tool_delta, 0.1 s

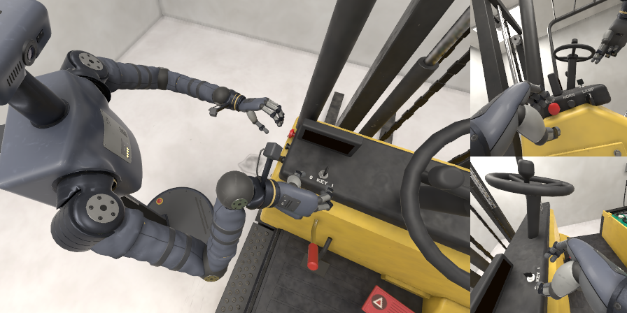R 168 512 190, 52 62 59, 75 0 -66, 50, tips 15 14 125, 24 79 126, 6 79 125, -10 40 66, -21 39 59. L 101 629 442, 63 50 -59, -58 81 7, 52, tips 13 -12 124, 23 -81 126, 3 -78 125, -12 -76 122, -28 -77 111. Camera 1766, -4 89 46, 100 4 0

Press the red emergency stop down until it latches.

R500499501500500500501t500500500i500500500m500500500r500500500l500500500 L507516463500500500502t501501500i499500500m501498500r500497499l501496498
